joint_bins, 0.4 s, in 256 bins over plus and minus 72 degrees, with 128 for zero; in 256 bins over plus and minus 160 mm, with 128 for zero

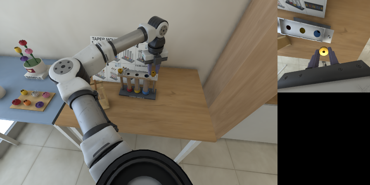R joints -47 96 83 96 83 96 -72, 766 -15 1016, 0 -1 -100, 37 -93 1, 29. Torso joints 672. Base. Head 6 50. Camera 247 8 1459, 64 7 -77, 10 -99 0

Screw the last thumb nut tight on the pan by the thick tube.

136 131 130 116 127 128 106 52 128 128 128 128 128 128
